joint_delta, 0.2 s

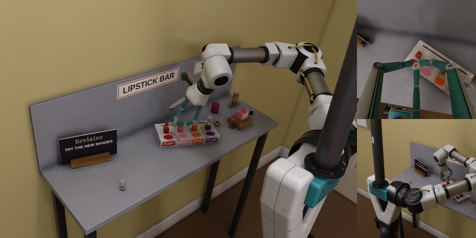R joints 113 46 -97 114 -101 76 2, 580 -105 124, 47 7 -88, -32 -92 -24, 16, tips 0 -15 199, 12 7 199, -12 7 198. Torso joints 278. Base. Camera -152 680 858, 56 -61 -56, -68 -73 11

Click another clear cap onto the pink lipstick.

R499542496467516511451485t500508498i490492496m508495497 B500500500
